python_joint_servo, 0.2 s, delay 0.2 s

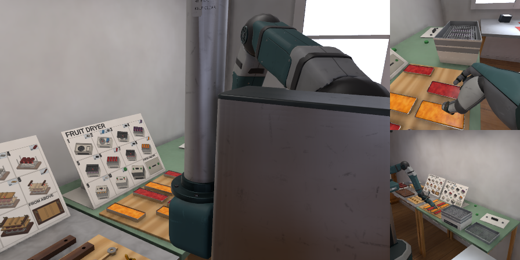R joints -41 62 100 -23 65, 504 431 91, -10 63 -77, 97 -12 -23, 34, tips 15 13 124, 15 81 125, 6 44 74. Torso joints 832. Base. Camera -400 0 548, 85 46 -26, 49 -87 2
arm.servo_j([-0.711, 1.078, 1.742, -0.397, 1.133])
arm.gripper.move(0.034)
arm.move_thumb(0.015, 0.013, 0.124)
arm.move_index(0.015, 0.081, 0.125)
arm.move_middle(0.006, 0.044, 0.074)
torso.move(0.832)
base.move(0.000, 0.000, 0.000)

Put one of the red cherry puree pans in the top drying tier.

arm.servo_j([-0.717, 1.186, 1.614, -0.523, 0.908])
arm.gripper.move(0.035)
arm.move_middle(0.006, 0.044, 0.075)
